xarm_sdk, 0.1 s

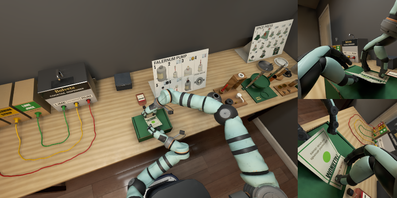R 567 -7 977, 0 1 -100, 7 100 1, 37, tips 14 14 104, 18 65 105, 4 63 105. L 481 1 1005, 84 8 -53, -23 -83 -50, 28, tips 13 -16 105, 18 -57 105, 3 -56 105. Base. Camera 233 150 1797, 47 -20 -86, -32 -95 5
right.set_servo_cartesian([566.6, -6.8, 977.1, 179.6, 0.1, 175.8])
right.set_gripper_position(387)
right.move_thumb(14.3, 14.5, 104.1)
right.move_index(17.9, 64.7, 105.1)
right.move_middle(4.0, 62.8, 104.6)
left.set_servo_cartesian([481.1, 1.0, 1004.8, -136.5, -43.2, -48.7])
left.set_gripper_position(299)
left.move_thumb(13.3, -15.7, 104.7)
left.move_index(17.8, -56.8, 105.3)
left.move_middle(3.4, -56.4, 104.8)
base.move(0.0, 0.0, 0.0)

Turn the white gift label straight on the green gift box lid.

right.set_servo_cartesian([567.3, -8.1, 966.8, 180.0, -0.2, 175.6])
right.set_gripper_position(375)
right.move_thumb(17.0, 17.6, 103.8)
right.move_index(17.5, 64.7, 105.3)
right.move_middle(3.0, 68.8, 106.7)
left.set_servo_cartesian([474.0, -2.0, 1008.3, -136.7, -43.4, -48.8])
left.set_gripper_position(306)
left.move_thumb(16.3, -15.7, 105.7)
left.move_middle(3.4, -56.2, 104.6)
base.move(-0.1, 0.0, 0.0)
